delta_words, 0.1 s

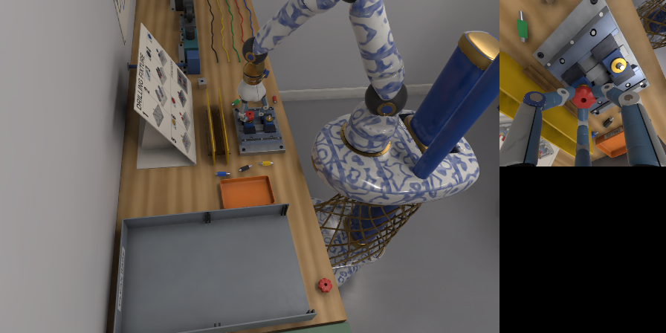R 60 823 855, 1 100 1, 49 1 -87, 28, tips 0 -21 145, 21 11 146, -19 11 145. Base. Camera 910, 6 79 61, 100 -7 0

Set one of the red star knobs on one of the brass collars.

R down 2 cw 6 close 15t500520490i474484483m525485484 B500500500
